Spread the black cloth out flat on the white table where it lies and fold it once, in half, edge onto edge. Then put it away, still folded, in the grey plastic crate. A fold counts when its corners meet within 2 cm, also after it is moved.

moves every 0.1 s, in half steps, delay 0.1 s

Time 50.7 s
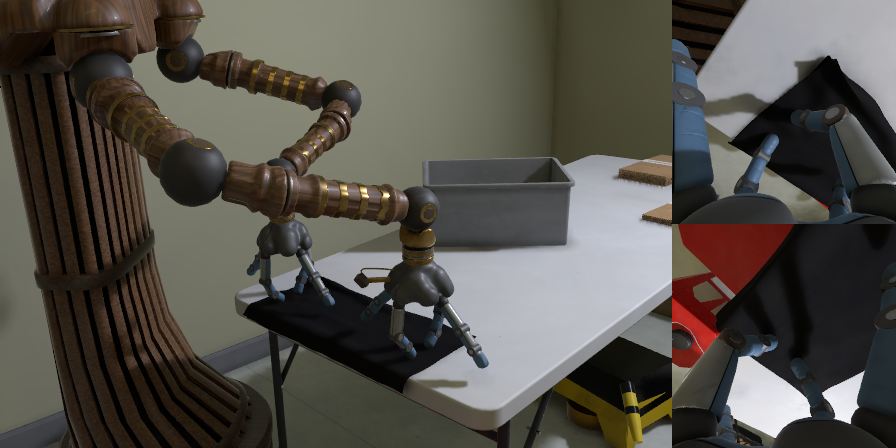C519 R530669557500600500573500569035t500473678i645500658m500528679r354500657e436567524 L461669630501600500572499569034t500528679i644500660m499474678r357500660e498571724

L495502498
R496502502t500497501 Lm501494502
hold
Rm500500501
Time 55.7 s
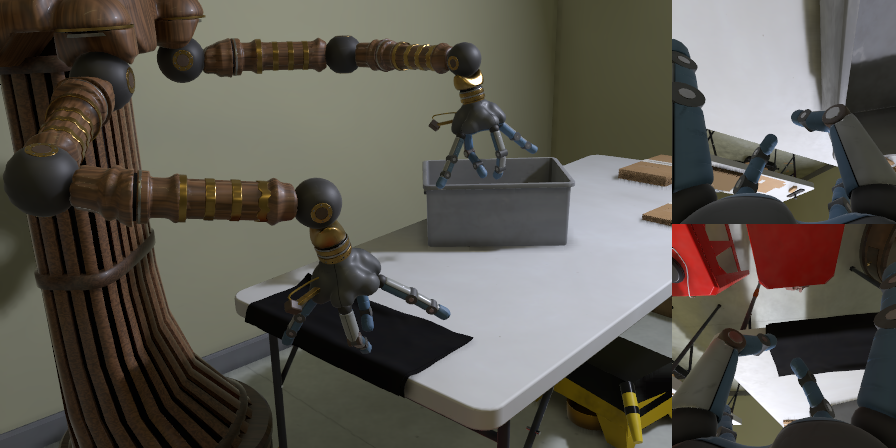C519 R503649533526594522510475596036t500472679i645500658m500528679r354500657e383564505 L594613675523597492456518588037t500528679i644500660m500472679r357500660e501544753

R487500491505490491500 L591496530496478491500e510502436
R488500493505490491500 L580498525497482493500
R490500493504492494500 L567496520497484493500
R494498496503494496500 L550496517497488493500
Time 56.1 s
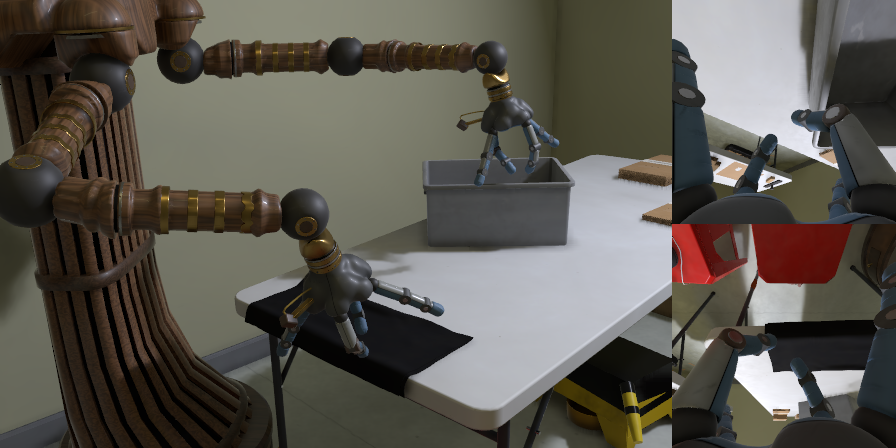C519 R501649531530592527502471596036t500472679i645500658m500528679r354500657e378567505 L611613680527596492445522581037t500528679i644500660m500472679r357500660e502544743

R493498499503496496500 L536498512499492494500
R496498500501498497500 L519498507500496496500
hold
hold
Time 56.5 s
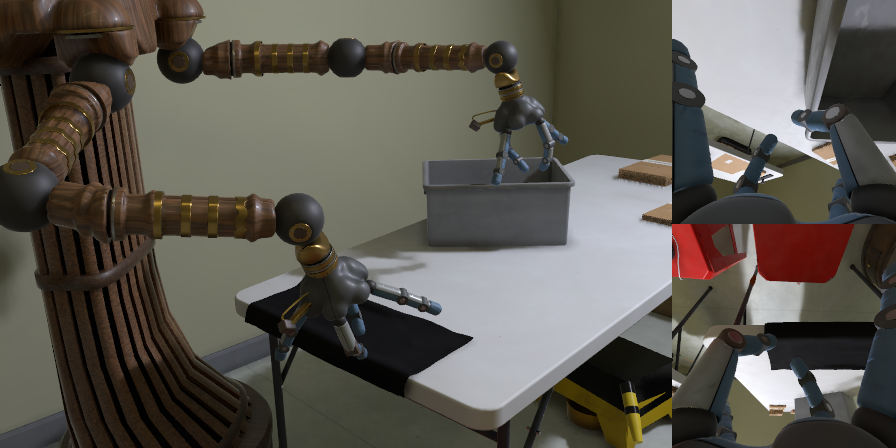C519 R501650531531591529499470595036t500472679i645500658m500528679r354500657e376569506 L618613682530595493441524577037t500528679i644500660m500472679r357500660e503544734

hold
hold
L496498500
L493498499
R496496502
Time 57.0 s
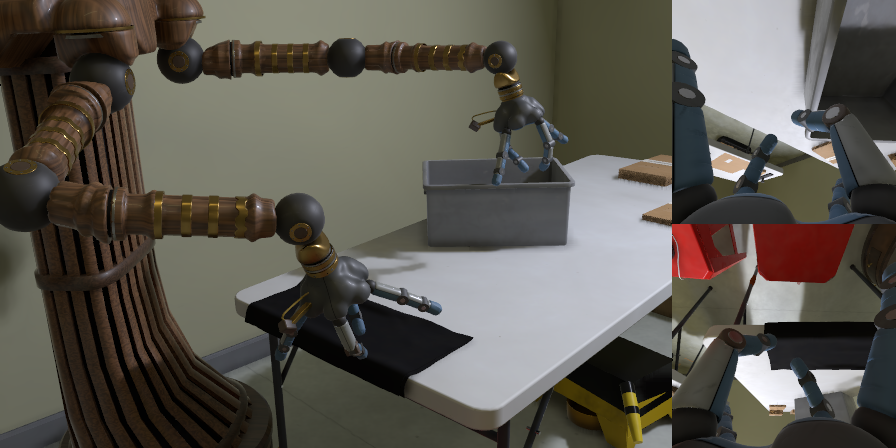C519 R501650531531591529499470595036t500472679i645500658m500528679r354500657e376569506 L618613682530595493442524577037t500528679i644500660m500472679r357500660e503544734

hold
hold
hold
L496498502t500504501i502500498m500496501r498500497
Lt500523507i493500505m500477506r506500505
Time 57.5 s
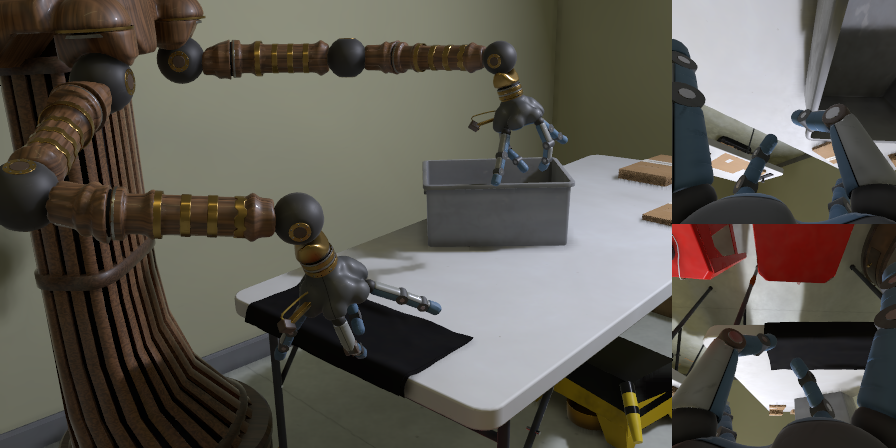C519 R500649531531591529499470595036t500472679i645500658m500528679r354500657e375569506 L618613682530595493442524578037t500528679i644500660m500472679r357500660e503544735

R499498503 Lt500546507i481500513m500447507r518500512
Lt500568500i476500514m500435501r527500515
Lt500553496i482500510m500439494r521500511
Lt500536493i489500504r513500505
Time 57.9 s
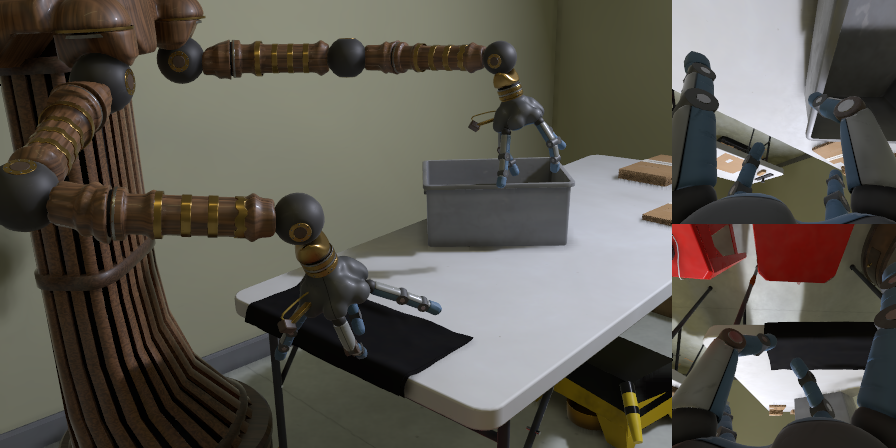C519 R501650531531591529499470595036t500472679i645500658m500528679r354500657e375569506 L618613682530595493442524578148t500586685i621500676m500418686r380500676e503544735

Lt500516495i492500502r507500501
Li494500501r504500501
hold
hold
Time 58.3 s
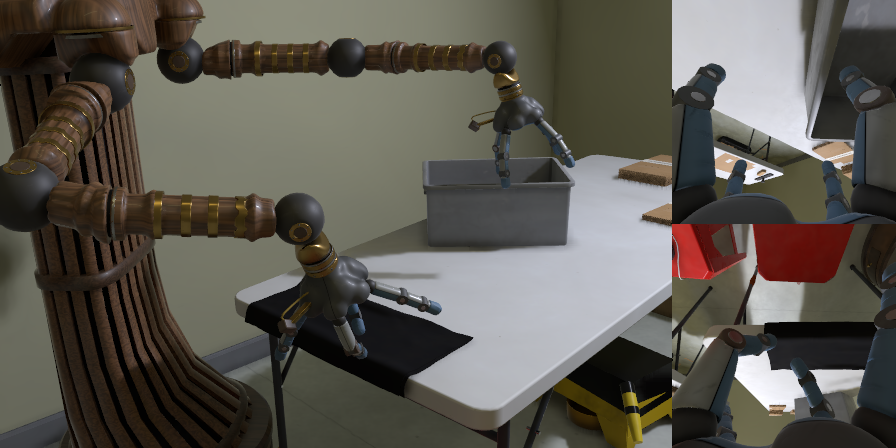C519 R501650531531591529499470595036t500472679i645500658m500528679r354500657e375569506 L618613682530595493442524578195t500609679i611500679m500391679r390500679e503544735

Rt500492503i497500503m500508503r504500503
Rt500468508i487500510m500532507r514500511 Lt500499500
Rt500445507i474500517m500560505r526500517
Rt500438499i469500518m500566499r531500518
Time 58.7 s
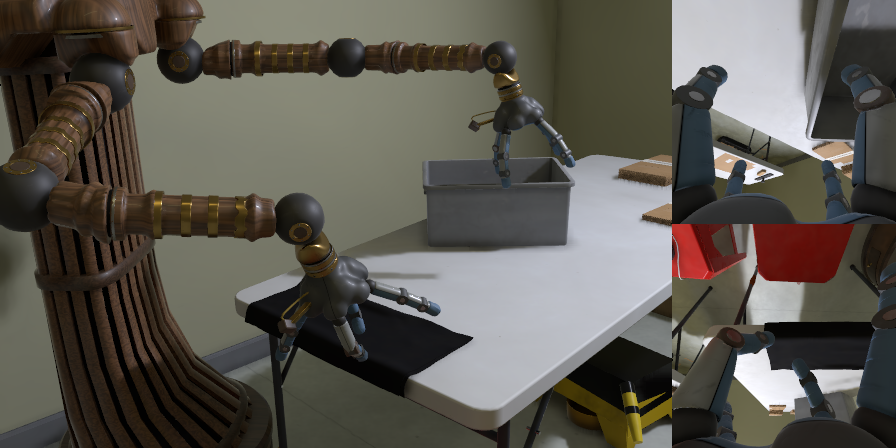C519 R501650531531591529499470595056t500462683i642500661m500537682r358500661e375569506 L618613682530595493442524578195t500610679i610500679m500390679r390500679e503544735

Rt500452493i476500512m500554493r524500512
Rt500469492
Rt500484495
hold
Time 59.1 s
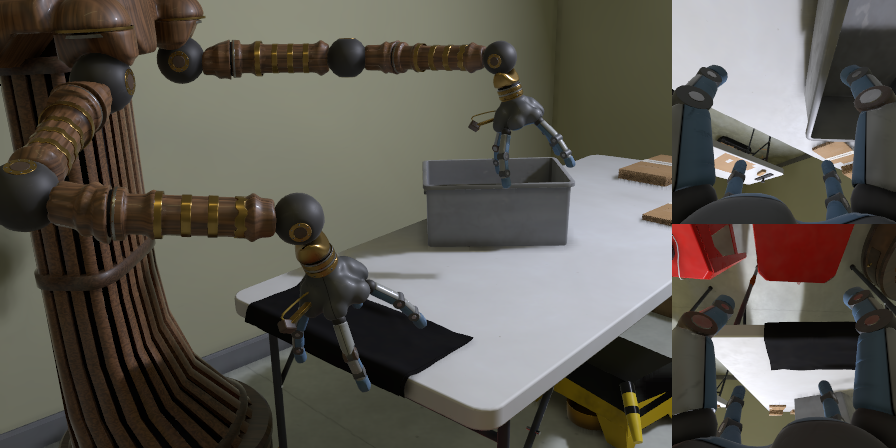C519 R501650531531591529499470595190t500396681i612500678m500605681r388500678e375569506 L618613682530595493442524578195t500610679i610500679m500390679r390500679e503544735

hold
Rt500501500
Rt500508500i496500500m500497499r504500500 L496502506
R498500501501500497500t500514500i491500500m500491499r510500500 L496514520503498501500
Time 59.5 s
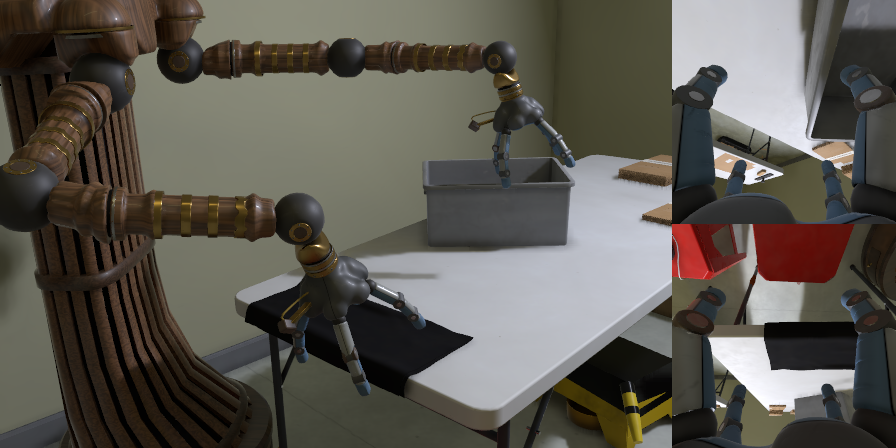C519 R501650531531591529499470595195t500389679i610500679m500609679r390500679e375569506 L618613682530595493442524578195t500610679i610500679m500390679r390500679e503544735

R498502501503500496500t500512500i488500500m500489500r512500500 L496532533505498502500
R496504502505500496500t500509500i488500500m500489500r512500500 L495554531504498500500
R497506504505500496500t500505500i488500500m500488500r512500500 L495570522504498498500
R499508503504500494500t500505500i488500500m500489500r512500500e496514506 L496576511e496536482
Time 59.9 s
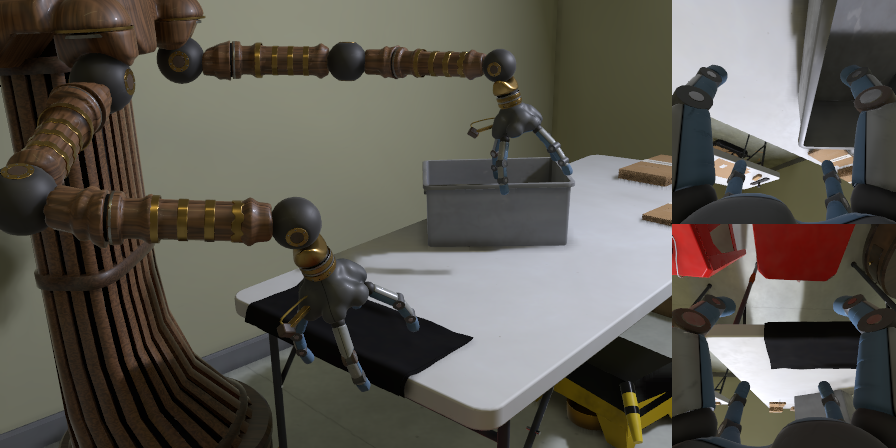C519 R500650531533589531498468595175t500403679i597500679m500598679r403500679e374571506 L617620687529596496441522577195t500610679i610500679m500390679r390500679e502548736

R498508501506500493500t500505500i488500500m500489500r512500500 L495572503501500497500
R496510500507500492500t500506500i488500500m500488500r512500500 L493554494
R496512502508500489500t500507500i488500500m500488500r512500500 L489538485500502500500
R496512502508500489500t500508500i488500500m500488500r512500500 L484516474
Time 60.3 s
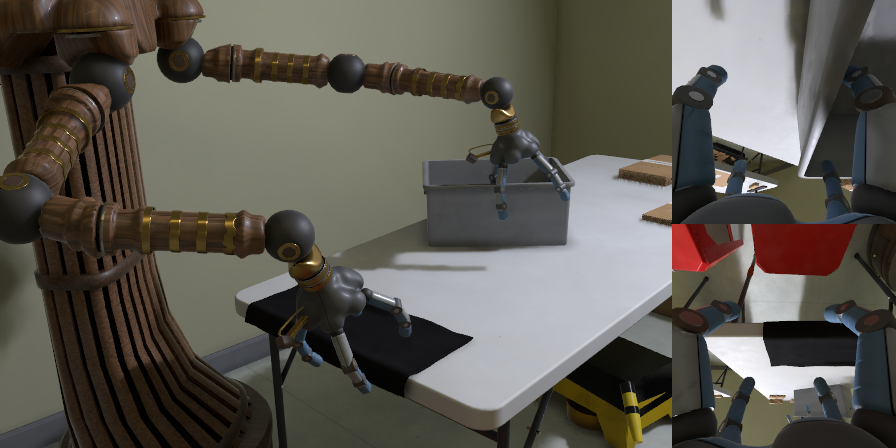C519 R500653531537586535496464593155t500410679i583500679m500584679r417500679e371575508 L617636687530595497441521577195t500610679i610500679m500390679r390500679e502555735

R496512502508500489500t500509500i488500500m500488500r512500500 L478502466499504503500
R496512502508500489500t500509500i488500500m500488500r512500500 L472496464501506506500
R496514502509500491500t500509500i488500500m500488500r512500500 L464498460502508508500
R497514499509500491500t500509500i488500500m500488500r512500500 L453498451503512512500t500499501
